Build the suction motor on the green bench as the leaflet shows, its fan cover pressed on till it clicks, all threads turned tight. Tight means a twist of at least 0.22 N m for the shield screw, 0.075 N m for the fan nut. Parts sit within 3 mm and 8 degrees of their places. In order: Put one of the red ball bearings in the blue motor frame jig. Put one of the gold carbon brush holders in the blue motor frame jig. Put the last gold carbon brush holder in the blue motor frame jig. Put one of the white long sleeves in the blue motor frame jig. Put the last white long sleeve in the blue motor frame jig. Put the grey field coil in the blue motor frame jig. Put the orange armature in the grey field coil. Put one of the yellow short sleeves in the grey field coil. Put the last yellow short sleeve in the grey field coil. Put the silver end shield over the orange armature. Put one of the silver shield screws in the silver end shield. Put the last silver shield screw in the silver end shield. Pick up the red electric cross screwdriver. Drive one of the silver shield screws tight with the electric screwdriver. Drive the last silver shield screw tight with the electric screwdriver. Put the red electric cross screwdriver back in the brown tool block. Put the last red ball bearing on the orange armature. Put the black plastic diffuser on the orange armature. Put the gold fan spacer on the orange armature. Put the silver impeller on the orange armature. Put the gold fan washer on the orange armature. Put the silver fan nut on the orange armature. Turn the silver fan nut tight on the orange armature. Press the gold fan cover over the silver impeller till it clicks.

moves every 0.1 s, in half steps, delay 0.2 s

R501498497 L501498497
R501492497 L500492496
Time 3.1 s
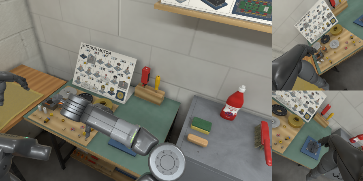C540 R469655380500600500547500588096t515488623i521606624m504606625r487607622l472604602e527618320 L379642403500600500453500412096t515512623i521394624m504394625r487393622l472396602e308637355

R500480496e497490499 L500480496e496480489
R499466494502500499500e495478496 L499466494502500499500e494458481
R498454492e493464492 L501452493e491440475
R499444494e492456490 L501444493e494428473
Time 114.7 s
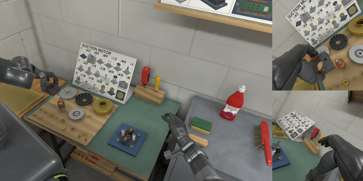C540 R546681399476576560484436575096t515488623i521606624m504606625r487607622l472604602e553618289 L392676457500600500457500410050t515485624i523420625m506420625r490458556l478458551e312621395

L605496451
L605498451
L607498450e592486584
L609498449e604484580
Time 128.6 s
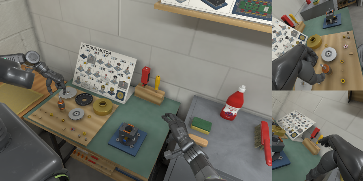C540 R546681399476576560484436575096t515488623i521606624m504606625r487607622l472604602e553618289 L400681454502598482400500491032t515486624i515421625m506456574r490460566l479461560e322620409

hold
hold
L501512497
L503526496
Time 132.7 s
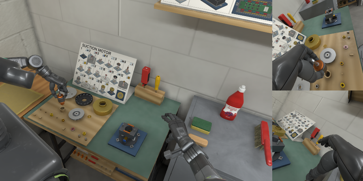C540 R546681399476576560484436575096t515488623i521606624m504606625r487607622l472604602e553618289 L406684451502598482400500491019t515477624i514431625m506456563r490459557l478459551e324620411

L605482451
L605482451e560490547
L604482452
L604482452
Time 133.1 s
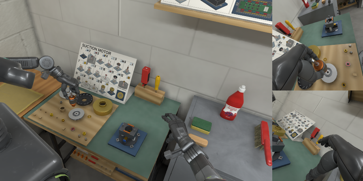C540 R546681399476576560484436575096t515488623i521606624m504606625r487607622l472604602e553618289 L426679443501598482400500492019t515477624i514431625m506455563r490457556l478458551e332620418

L603484450
L604482452e584486540
L603482450e594482537
L604482452e595482532
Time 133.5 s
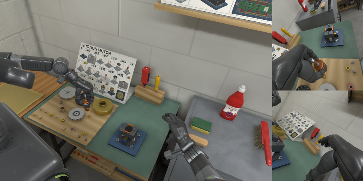C540 R546681399476576560484436575096t515488623i521606624m504606625r487607622l472604602e553618289 L447677433501598482400500492019t515477624i514431625m506455563r490457556l478458551e346618427

L603482450e601484526
L602480453e605486520
L600482454e605484513
L602484453
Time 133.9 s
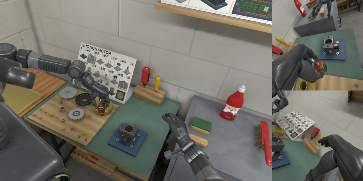C540 R546681399476576560484436575096t515488623i521606624m504606625r487607622l472604602e553618289 L468674424501598482400500492019t515477624i514431625m506455563r490457556l478458551e366615434

L602480453
L594490455
L585496460
L561506471e571502488
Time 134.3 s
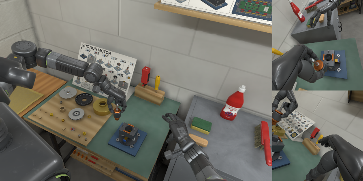C540 R546681399476576560484436575096t515488623i521606624m504606625r487607622l472604602e553618289 L489671415501598482400500492019t515477624i514431625m506455563r490457556l478458551e387612436

L526516486e537506493
L504516498e512506498
L494508501
hold
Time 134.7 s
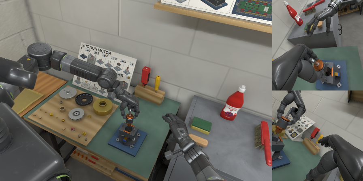C540 R547681399476576560484436575096t515488623i521606624m504606625r487607622l472604602e553618289 L502673409501598482400499492019t515477624i514431625m506455563r490457556l478458551e401613434

hold
hold
hold
hold
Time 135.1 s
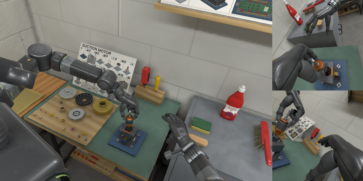C540 R546681399476576560484436575096t515488623i521606624m504606625r487607622l472604602e553618289 L502675409502598482400500491019t515477624i514431625m506455563r490457556l478458551e401613434

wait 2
L496496500t501477494
L494496501
L494496501
hold
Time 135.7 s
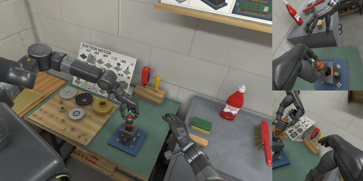C540 R546681399476576560484436575096t515488623i521606624m504606625r487607622l472604602e553618289 L502675409502598482400500491019t515477624i514431625m506455563r490457556l478458551e401613434

hold
L497502499498502501500
L499510498
L499522498498500501500
L499530498
